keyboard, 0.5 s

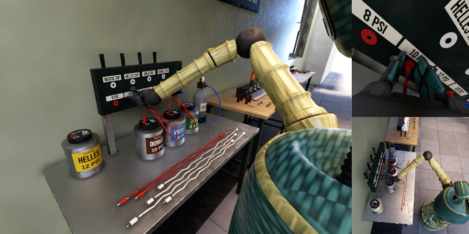R -254 294 985, -61 23 76, 63 -43 64, 32. Base. Camera 638, 0 39 92, 100 0 0

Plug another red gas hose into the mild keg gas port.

> d36 r27 s49 e1
